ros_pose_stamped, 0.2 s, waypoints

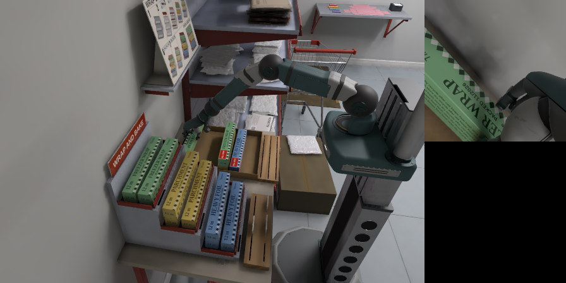R 742 -176 919, -1 -18 -98, 100 -3 0, 24, tips 15 22 124, 15 79 125, 6 44 70. Base. Camera 407 986 1845, 15 -77 -62, -98 -19 -1
pose: {position: {x: 0.7423, y: -0.1757, z: 0.9186}, orientation: {x: 0.715, y: 0.694, z: -0.063, w: 0.061}}
gripper: {position: 0.0238}
thumb: {thumb_x: 0.0154, thumb_y: 0.0223, thumb_z: 0.1241}
index: {index_x: 0.0152, index_y: 0.0788, index_z: 0.1254}
middle: {middle_x: 0.0062, middle_y: 0.0436, middle_z: 0.0695}
base: {forward: 0.0000, left: 0.0000, turn_left: 0.000}

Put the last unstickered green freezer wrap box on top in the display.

pose: {position: {x: 0.7227, y: -0.1795, z: 0.9686}, orientation: {x: 0.715, y: 0.694, z: -0.064, w: 0.061}}
gripper: {position: 0.0096}
thumb: {thumb_x: 0.0163, thumb_y: 0.0350, thumb_z: 0.1220}
index: {index_x: 0.0164, index_y: 0.0668, index_z: 0.1235}
middle: {middle_x: 0.0062, middle_y: 0.0435, middle_z: 0.0666}
